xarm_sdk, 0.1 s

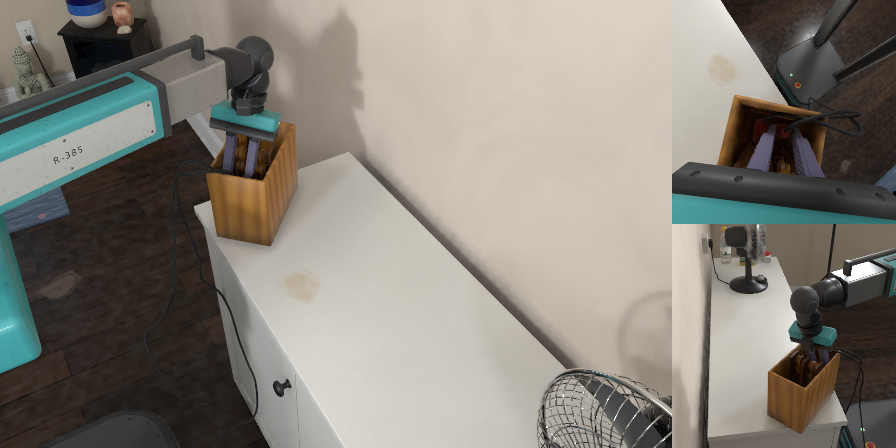R 566 178 123, -29 -14 -95, -74 66 13, 30. Camera 249 -739 921, 38 62 -69, 86 -51 1
arm.set_servo_cartesian([566.4, 177.5, 122.8, 171.9, -17.2, -129.4])
arm.set_gripper_position(197)

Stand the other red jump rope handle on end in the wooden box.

arm.set_servo_cartesian([576.2, 180.9, 155.1, 172.4, -15.8, -129.6])
arm.set_gripper_position(196)
